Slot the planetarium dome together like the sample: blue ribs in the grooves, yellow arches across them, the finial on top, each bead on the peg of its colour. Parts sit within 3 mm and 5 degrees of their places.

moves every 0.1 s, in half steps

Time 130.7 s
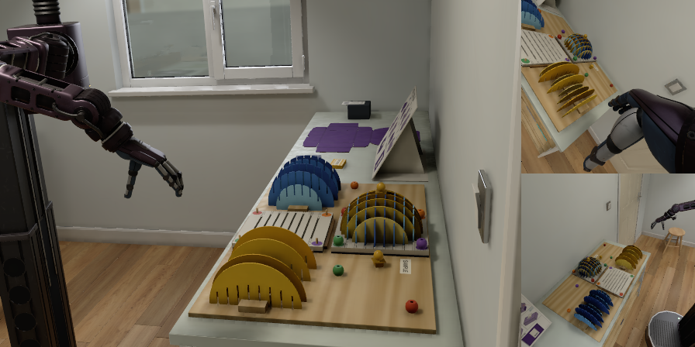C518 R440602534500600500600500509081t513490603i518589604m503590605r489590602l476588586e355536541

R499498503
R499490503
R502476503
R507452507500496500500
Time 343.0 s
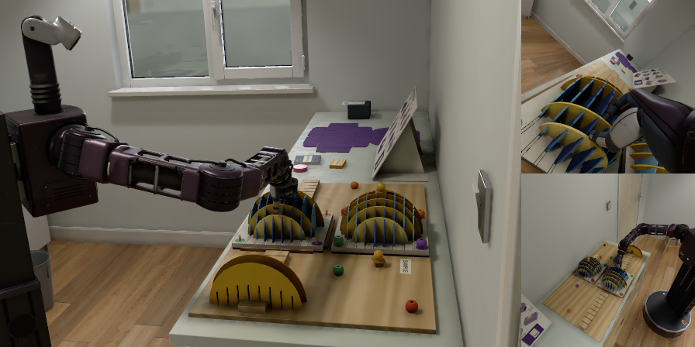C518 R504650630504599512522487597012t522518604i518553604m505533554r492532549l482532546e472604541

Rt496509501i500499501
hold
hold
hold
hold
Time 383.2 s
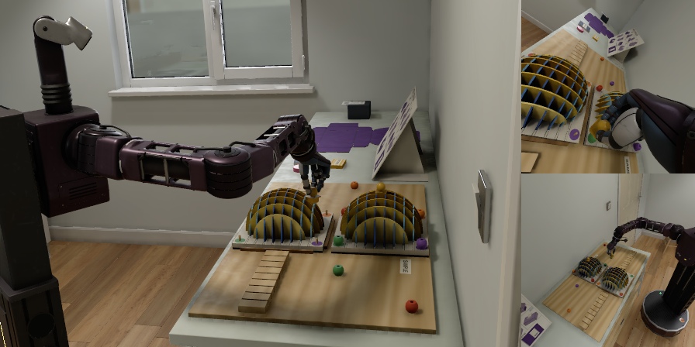C518 R522631613500600500553500585016t513525604i518554605m503554605r492532549l482532546e477594533

R441452608500450500500
R439454609501450502500
R438462610501450502500
R440476606500452500500
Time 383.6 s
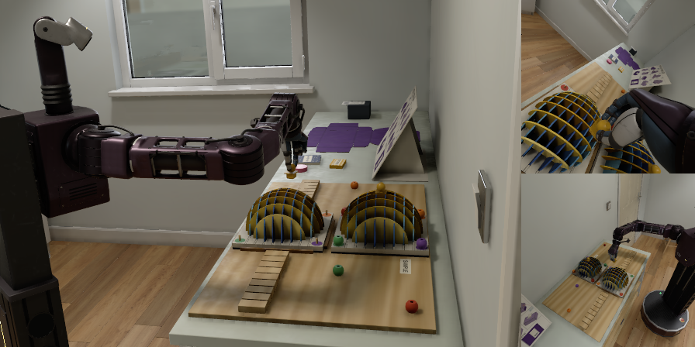C518 R509622637500600500518500598016t513525604i518554605m503554605r492532549l482532546e483593551

R455516574500466500500
R474552541500482500500
R488556515502492499500
R495538503
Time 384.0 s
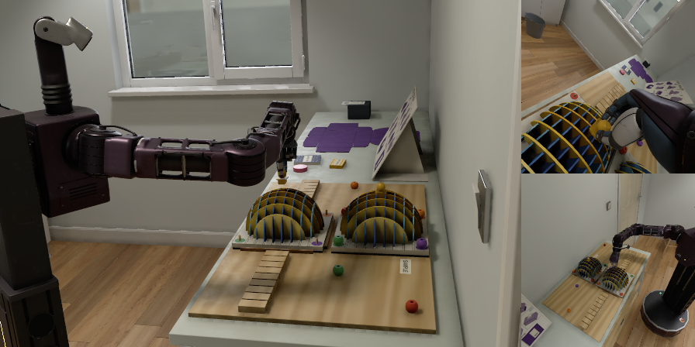C518 R505631645500600500505500600016t513525604i518554605m503554605r492532549l482532546e484597560

R497518499
hold
hold
hold
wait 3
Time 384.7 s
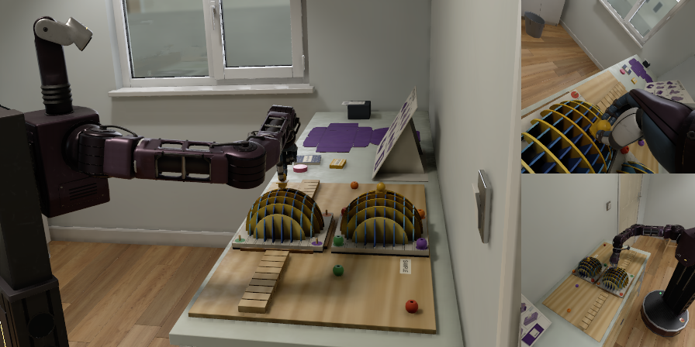C518 R505632645501600500505500600016t513525604i518554605m503554605r492532549l482532546e484599560

R498500501500498500500
R498506501502492499500
R500510500502488499500
R499510498502492499500
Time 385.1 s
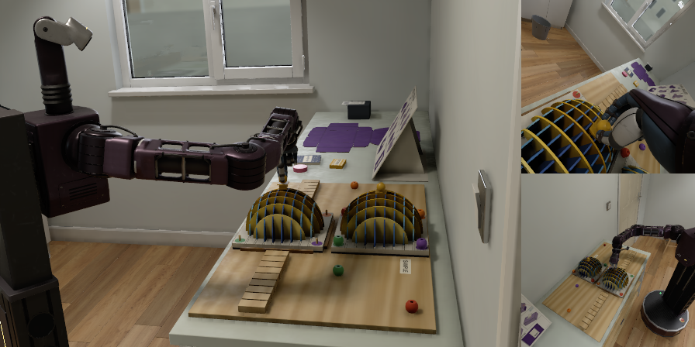C518 R505634645501600501500499600016t513525604i518554605m503554605r492532549l482532546e484599560

R497510499
R496508501
R496508501
R497510499
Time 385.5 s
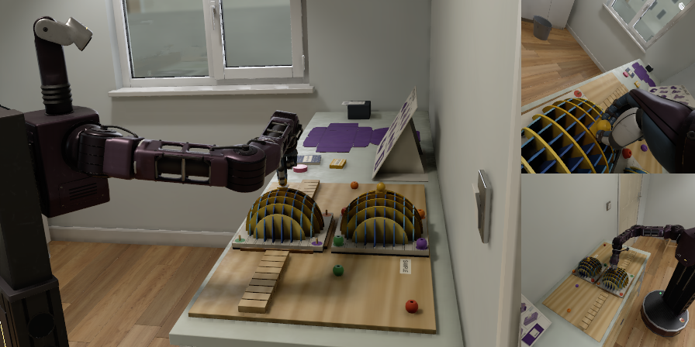C518 R505636645501600501499499600016t513525604i518554605m503554605r492532549l482532546e484601560

R497510499
R497508499
R498508501
hold
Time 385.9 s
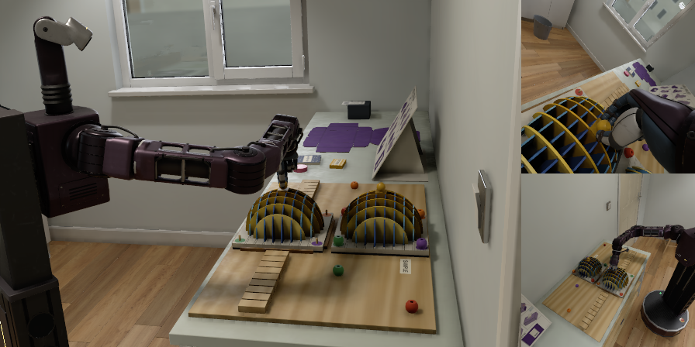C518 R505638645501600501499499600016t513525604i518554605m503554605r492532549l482532546e484602560

hold
R496498501
hold
Rt500493500i500507500m500507500
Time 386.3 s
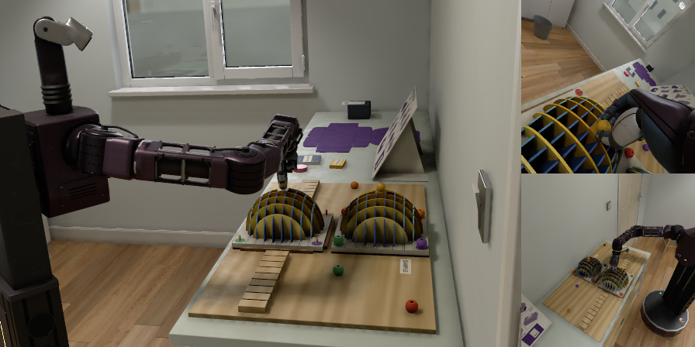C518 R505638645501600501499499600017t513525604i518554605m503554605r492532549l482532546e484602560

Rt500487499i500508499m500510499
Rt501484499i499508499
Rt500492500i500506500m500506500
Rt500501501i500501501m500500501
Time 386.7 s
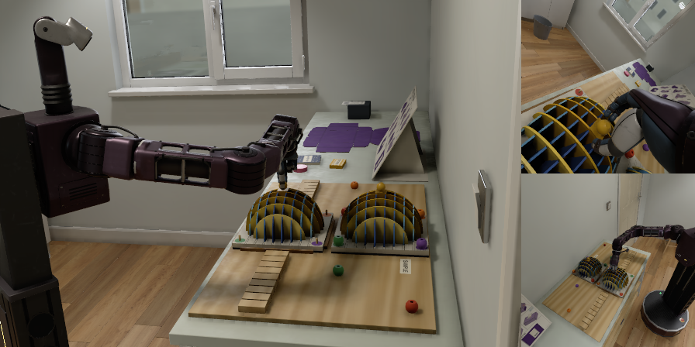C518 R505638645501600501499499600039t513511604i517563604m503564605r492532549l482532546e484602560

Rt499506501m500498501
hold
Rt500503500i500499500
Ri500499500
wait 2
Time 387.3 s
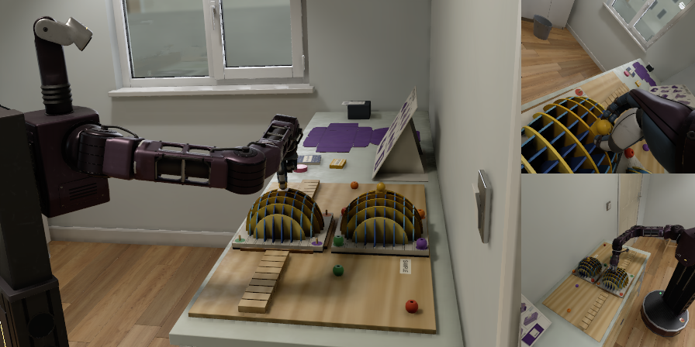C518 R505638645501600501499499600031t513517604i517561605m503561605r492532549l482532546e484602560

R497484499e502486499
R499464498500502500500
R505438485500508500500
R511428466500518500500
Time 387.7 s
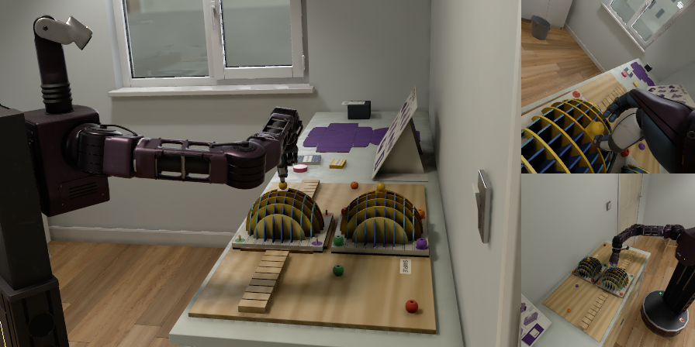C518 R506631644501600501502499600031t513517604i517561605m503561605r492532549l482532546e484598559

R524456439500534500500
R537498414500548500500
R543526401500554500500
R542536399498556501500
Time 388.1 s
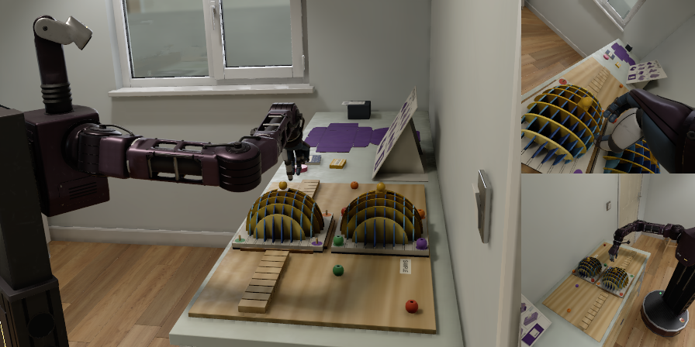C518 R513628627501600501533499594031t513517604i517561605m503561605r492532549l482532546e481596543

R540538404498554501500
R540538404498554501500
R543538401498554501500
R543538401500554500500
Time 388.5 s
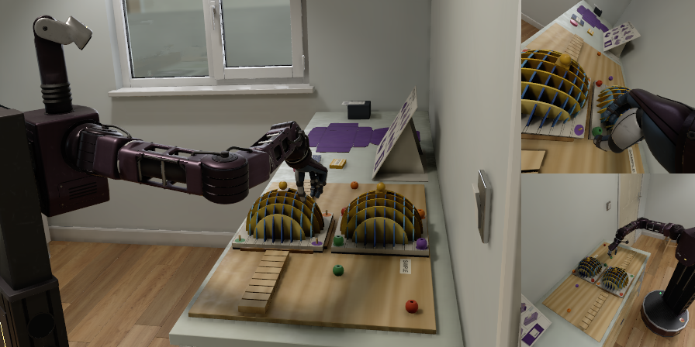C518 R522637606500600500568500574031t513517604i517561605m503561605r492532549l482532546e475596529

R542538403500556500500
R541540406500554500500
R539556413498550501500
R532568424498542501500
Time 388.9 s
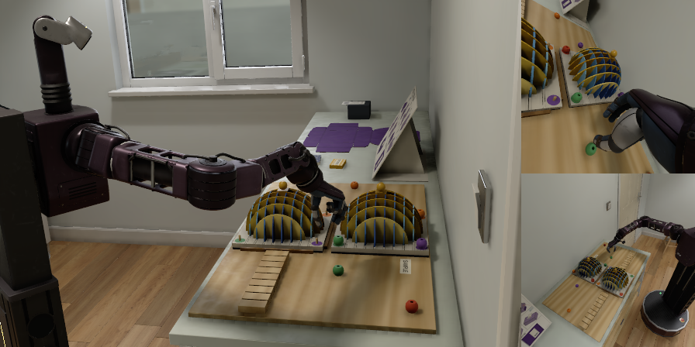C518 R531647585500600500591500542031t513517604i517561605m503561605r492532549l482532546e470596521

R520572451500528500500e498504497
R509568477499514498500e504506507
R503550493e502516506
R498532501e501516504
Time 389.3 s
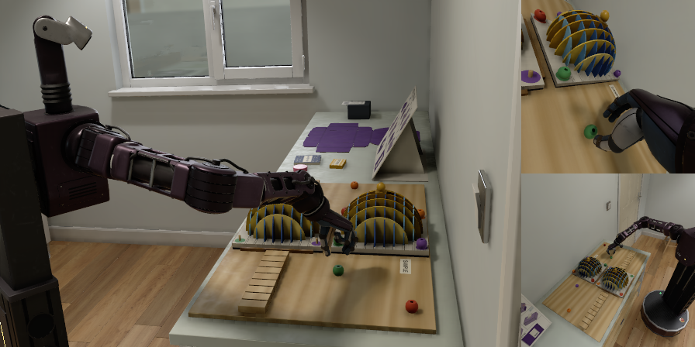C518 R534661578500600500596500529031t513517604i517561605m503561605r492532549l482532546e470598521

R497516502e503502505
Re501498502
R498498501
hold
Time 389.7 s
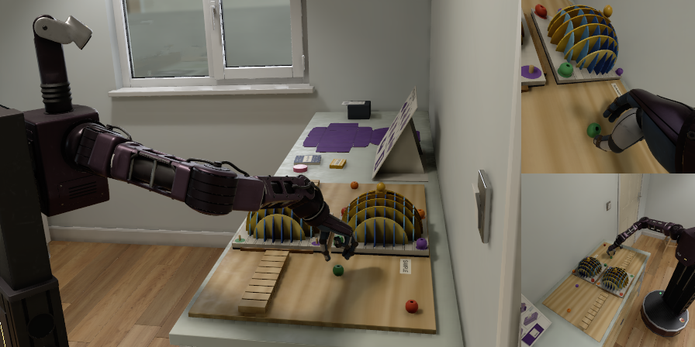C518 R534663578500600500596500529031t513517604i517561605m503561605r492532549l482532546e470599521

hold
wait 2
R499510503
R501520504
R499528503
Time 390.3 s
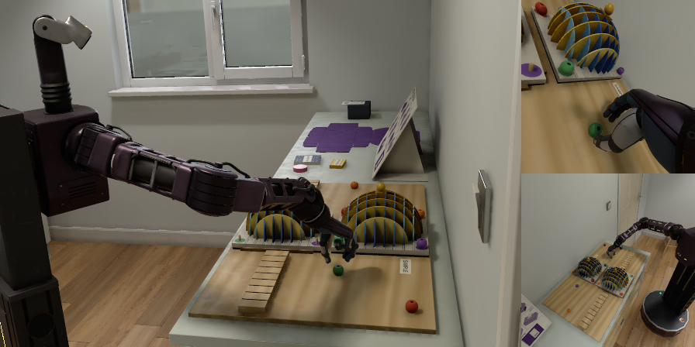C518 R534665578500600500596500529031t513517604i517561605m503561605r492532549l482532546e470600522

R498532501
R498528501
R497520502
R497510502
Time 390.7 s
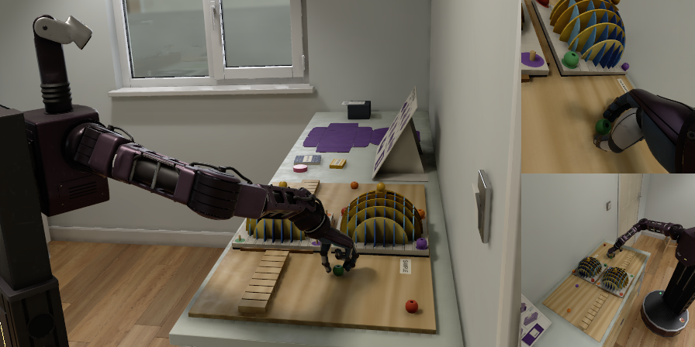C518 R534671578500600500596500529031t513517604i517561605m503561605r492532549l482532546e471602524

R498502501
hold
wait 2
Rt500506500i500493500m500494500
Rt500507500m500493500
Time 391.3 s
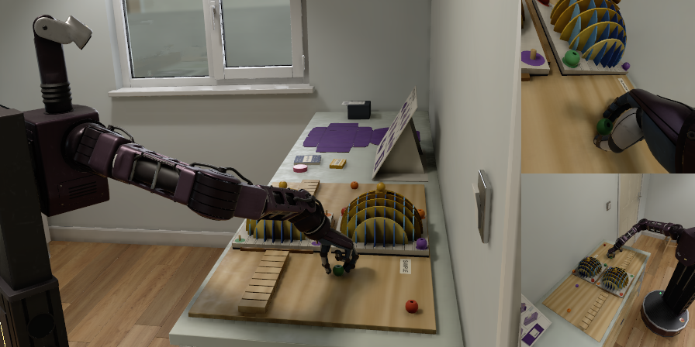C518 R534671578500600500596500529029t513518604i517560605m503560606r492532549l482532546e471602524

hold
hold
Rt500506500i500497500m501497499
Rt500508499i501496499m501496498
Rt500511498i501494499m501495498
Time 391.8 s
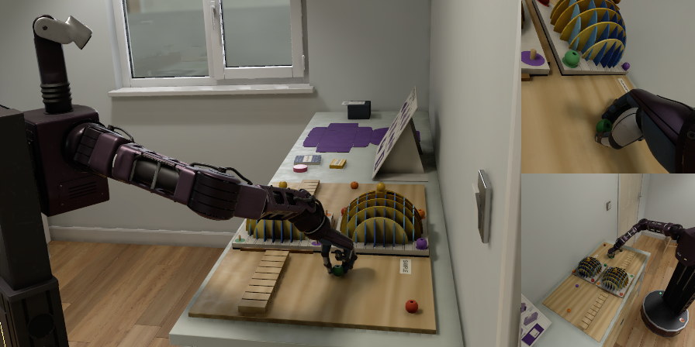C518 R534671578500600500596500529021t513522605i518555606m504555606r492532549l482532546e471602524

Rt500512497m501495498
Rt501514496i499493498m500495498
Rt501514495i498493498m500494498
hold
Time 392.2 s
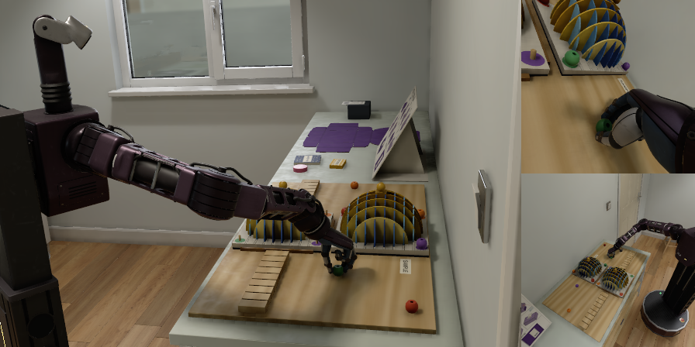C518 R534671578500600500596500529019t512523605i518555606m504555605r492532549l482532546e471602524

hold
R498482501
R495460503500498500500
R481430515500490500500
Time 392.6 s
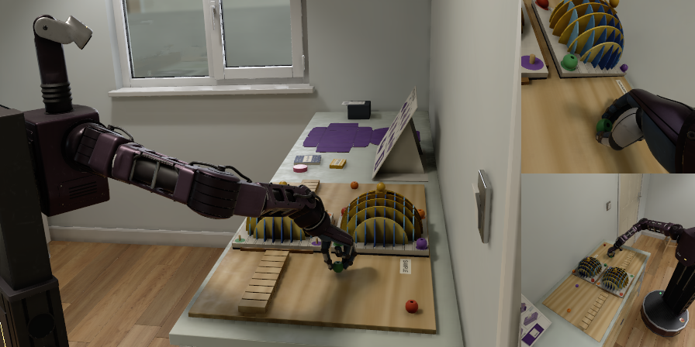C518 R534667578500600500595500530019t512523604i517555606m504555605r492532549l482532546e470601523

R459414529500482500500
R431428552500468500500
R409456569500456500500
R400474577500450500500
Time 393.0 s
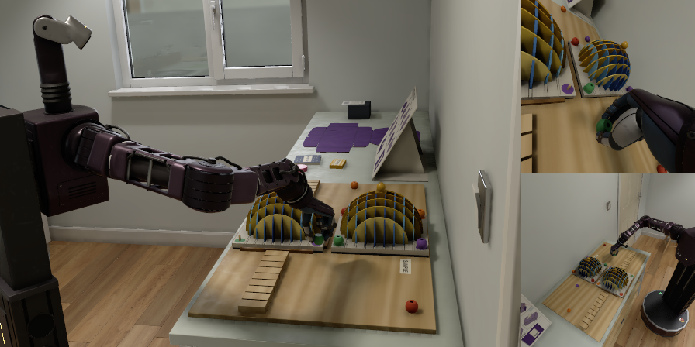C518 R522653588500600500587500550019t512523604i517555606m504555605r492532549l482532546e468596519

R395480580500448500500
R393482582500448500500
R393482582501448502500
R396482582501450502500e522506534
